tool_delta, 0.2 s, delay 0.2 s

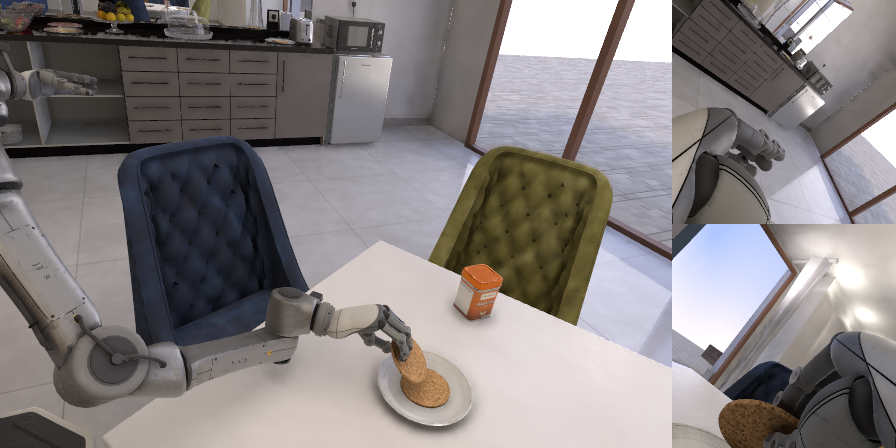R 189 620 651, 75 64 -16, 63 -77 -13, 2, tips 17 42 132, 24 60 134, 6 60 134, -12 58 130. L -608 312 1185, 93 16 33, 34 -10 -93, 104, tips 9 10 133, 25 -112 135, 6 -113 135, -11 -113 131. Camera 1454, 5 48 88, 99 -10 0

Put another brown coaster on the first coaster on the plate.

R500507553500500500498t494510497i499493497m500498499r500499500 L500500500500500500500
